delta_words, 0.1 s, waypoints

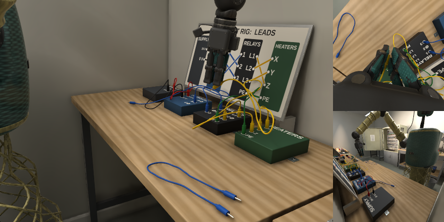R 144 166 853, -13 99 7, 46 -1 89, 11. Base. Camera 1230, 0 30 95, 100 0 0

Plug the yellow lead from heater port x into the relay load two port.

R right 28 away 42 tipnear 10 cw 12 tipright 15 close 11 B500500500
